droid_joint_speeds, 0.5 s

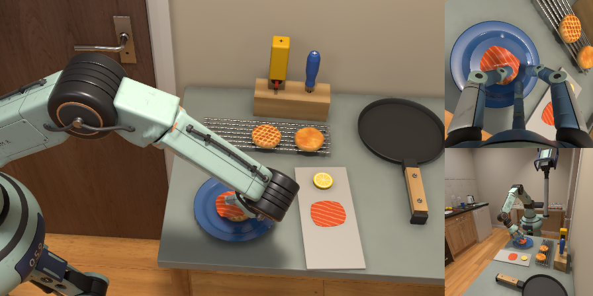R joints 1 42 80 37 68 -42, 527 131 63, -18 56 -81, 93 36 4, 26, tips 0 -21 146, 18 10 146, -18 10 147. Torso joints 263. Base. Camera 560 -564 1039, -9 64 -76, 99 14 0

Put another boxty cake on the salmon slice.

[-0.01, -0.03, 0.01, -0.01, 0.00, 0.00, 0.79, 0.000, -0.003, 0.000, 0.003, 0.003, 0.000, -0.005, 0.003, 0.000, 0.000, 0.000, 0.000, 0.000]
